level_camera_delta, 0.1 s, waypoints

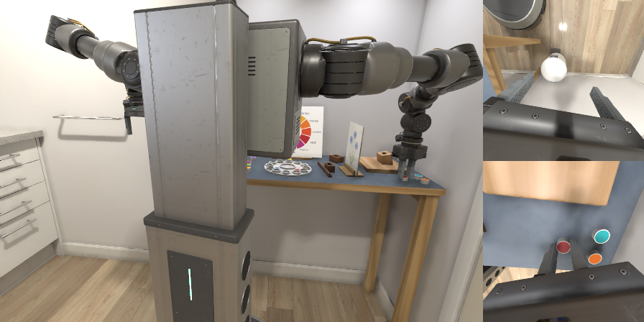R 642 328 922, 0 100 0, 99 0 17, 25. L -446 196 1095, 0 100 0, -95 0 32, 110. Base. Camera 1170, 0 28 96, 100 0 0

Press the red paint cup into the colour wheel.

R487480494500500500489 L501500501 B500500499
